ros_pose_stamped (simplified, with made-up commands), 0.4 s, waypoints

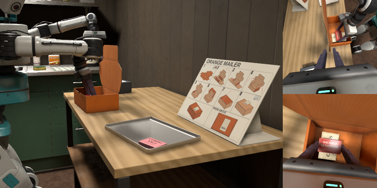R 468 -12 866, 31 -3 -95, -11 -99 0, 94. L 574 133 1064, -6 -47 -88, -99 11 1, 27. Base. Camera -113 -1413 1169, 53 83 -19, 84 -54 0
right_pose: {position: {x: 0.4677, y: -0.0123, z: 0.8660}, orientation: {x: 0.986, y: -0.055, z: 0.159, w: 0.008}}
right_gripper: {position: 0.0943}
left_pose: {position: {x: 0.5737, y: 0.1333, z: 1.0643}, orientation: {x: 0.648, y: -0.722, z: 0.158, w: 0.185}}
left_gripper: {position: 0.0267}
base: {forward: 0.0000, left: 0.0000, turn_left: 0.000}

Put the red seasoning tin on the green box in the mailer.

right_pose: {position: {x: 0.4680, y: -0.0138, z: 0.8630}, orientation: {x: 0.986, y: -0.055, z: 0.159, w: 0.008}}
right_gripper: {position: 0.1073}
left_pose: {position: {x: 0.5742, y: 0.1328, z: 1.0650}, orientation: {x: 0.648, y: -0.722, z: 0.158, w: 0.185}}
base: {forward: 0.0000, left: -0.0001, turn_left: 0.000}
